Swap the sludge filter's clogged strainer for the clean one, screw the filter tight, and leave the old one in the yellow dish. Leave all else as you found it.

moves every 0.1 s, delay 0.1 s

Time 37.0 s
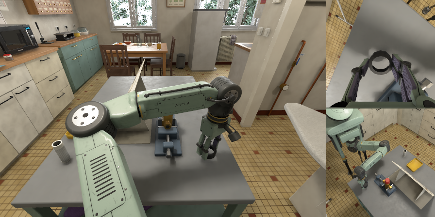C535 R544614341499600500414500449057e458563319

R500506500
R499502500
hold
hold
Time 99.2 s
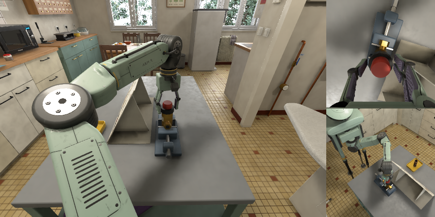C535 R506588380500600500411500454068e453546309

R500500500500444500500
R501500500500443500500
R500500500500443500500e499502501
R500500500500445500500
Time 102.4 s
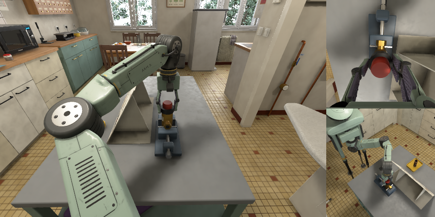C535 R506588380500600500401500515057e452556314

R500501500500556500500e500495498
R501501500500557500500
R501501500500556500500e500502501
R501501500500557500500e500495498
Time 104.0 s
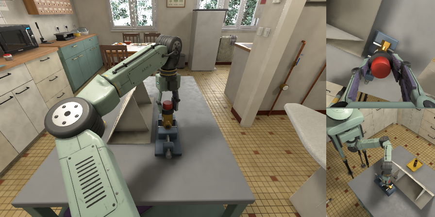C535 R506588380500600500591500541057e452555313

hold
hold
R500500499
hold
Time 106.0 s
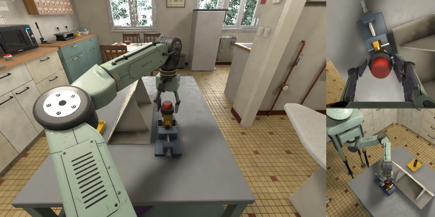C535 R506588380500600500401500512068e453546309

R500500500500444500500
R500501500500443500500e499502500
R500499500500443500500
R500500500500445500500e499500499
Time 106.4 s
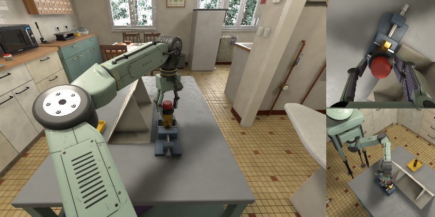C535 R506588380500600500422500437068e453546309

R500500500500444500500e499504501
R500500500500444500500
R500500500500443500500
R500500500500444500500e500500500
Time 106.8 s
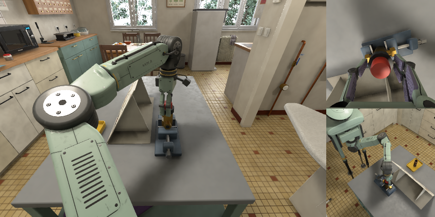C535 R506588380500600500482500402068e453546309

R500500500500444500500
R500500500500453500500
R500500500500473500500
R500500500
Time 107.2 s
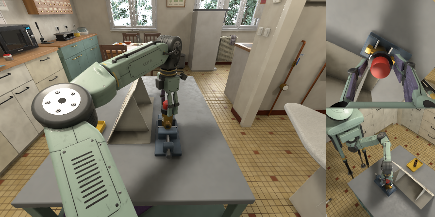C535 R506588380500600499551500414068e454545309

R500500501501499500500
R500500500501500500478
hold
hold
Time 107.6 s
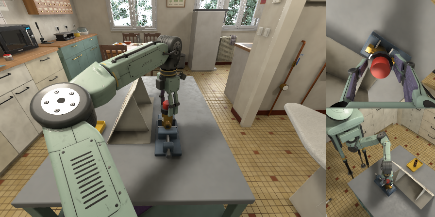C535 R506588380500600500554500416062e453545308

hold
hold
hold
hold
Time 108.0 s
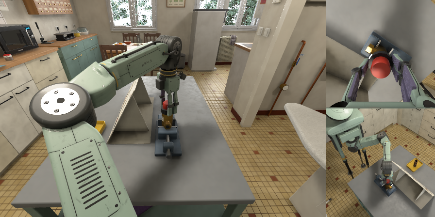C535 R506588380500600501554501416057e453545308

hold
R500500500499502500500
R500500500499518500500
R500500500499538500500e499508504
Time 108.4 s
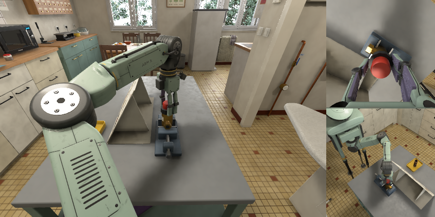C535 R506588380500600500545500411057e453546309

R500500499499550500500
R500500499499553500500
R500500499499553500500e499510505
R500500500499554501500
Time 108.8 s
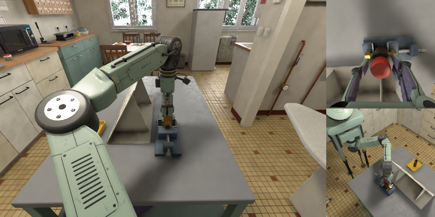C535 R506588380500600500473500404057e452550310

R500500500500553501500
R500500500500552501500e500510505
R500500500500554501500
R500500500500553501500e501507504
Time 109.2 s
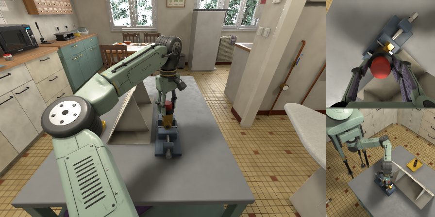C535 R506589380500600500414500449057e452555313

R500500500500554501500
R500500500500553501500e501502501
R500500500500554501500e501494498
R500500500500554501500
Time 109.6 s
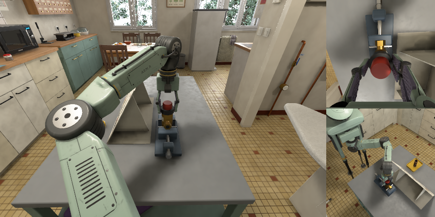C535 R506589380500600500403500523057e452556313

R500500500500555501500e501503502
R500500500500553501500e501496499
R500500500500553501500e500495497
R500500500501553501500e500500500
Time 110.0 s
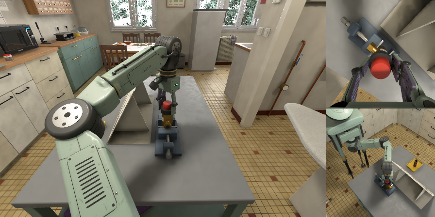C535 R506589380500600499447501585057e452556313

R500500500501554500500e500504502
R500500500501554500500e499497498
R501500500501553500500e500497499
R501500500501553500500e499502500
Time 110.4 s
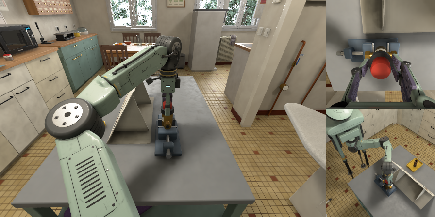C535 R506589380500600499522501598057e452556313

R501500500501545500500
R501500500501536500500e499500499
R501500500501530500500e499492496
R501500500501528500500e499493496
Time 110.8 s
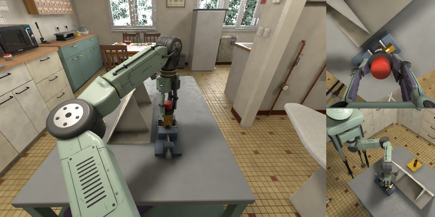C535 R506589380500600499567501575057e452557314

R501500500500528500500
R501500500500529499500
R501500499500522499500
R501500498500512500500
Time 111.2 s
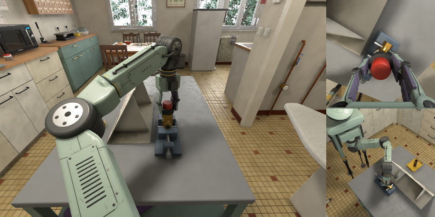C535 R506589380500600500589500546057e452556313

hold
hold
R500500500500500500500
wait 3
R500500500500500500521
hold
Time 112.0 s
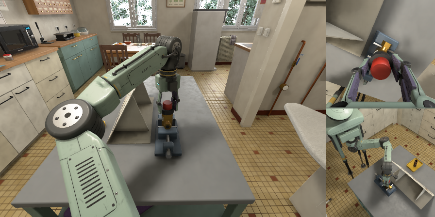C535 R506589380500600500590500545057e452557314

hold
hold
hold
hold
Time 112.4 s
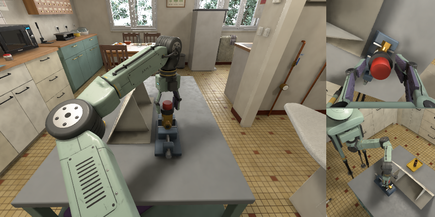C535 R506589380500600500590500544078e452557314

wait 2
R501489499500503500500
R501477498500504500500
R501466497e510482499
R500462495501500500507e508479496
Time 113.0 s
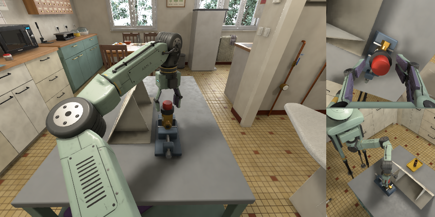C535 R506582380500600500591500541078e454553313

R500465489509494499500e491481484
R500473482519488498515e472486470
R499481474526485497500e459492458
R499485469529483495511e456497452
